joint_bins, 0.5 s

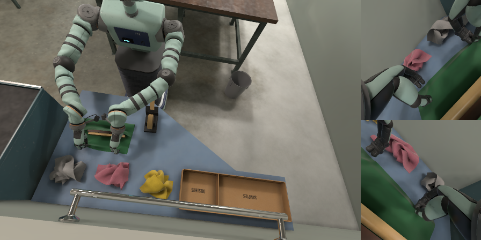R joints 87 32 -53 56 66 -76 64, 756 -118 19, 0 0 -100, 100 0 0, 0, tips 12 38 102, 17 46 105, 4 47 105. L joints 100 27 -77 51 78 -70 75, 748 42 30, 0 0 -100, -100 0 0, 29, tips 12 -19 104, 18 -60 105, 3 -60 105. Torso joints 119. Base. Camera 961 297 875, -44 5 -90, -12 99 11

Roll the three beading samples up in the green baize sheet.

127 129 128 131 128 126 129 69 127 120 129 129 135 129 128 133 128 127 127 128 128 127 129 128 102 128 129 128 128 128 128 128 127 128 128 128 128 128
